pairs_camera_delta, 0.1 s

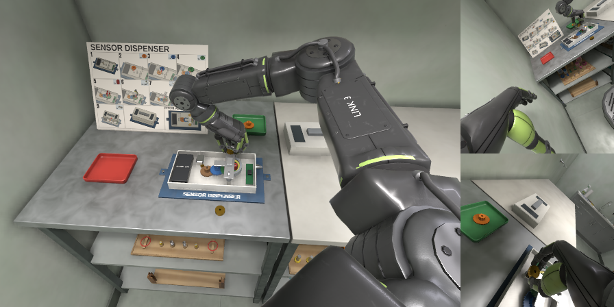R 1 -15 670, -1 70 71, 100 -1 3, 19, tips 15 30 124, 24 64 126, 6 63 125, -10 40 63, -21 39 57. L -480 275 100, 0 71 71, 7 71 -70, 96, tips 15 12 123, 21 -106 124, 4 -106 125, -13 -107 122, -28 -104 102. Base. Head -36 45. Camera 1341, 0 -71 -71

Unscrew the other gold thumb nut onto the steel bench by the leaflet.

R: position x=+1 y=+0 z=+0 rotation rx=+0.2 ry=-16.2 rz=-16.3 grip=-15 thumb thumb_x=+1 thumb_y=+10 thumb_z=-3 index index_x=-1 index_y=-7 index_z=-2 middle middle_x=+0 middle_y=-4 middle_z=-1 ring ring_x=+0 ring_y=+0 ring_z=-3 little little_x=+1 little_y=+1 little_z=-2 | L: position x=+0 y=+0 z=+0 | base forward=+0 left=+0 turn_left=+0.0 | head pan=+0.1 tilt=+0.0
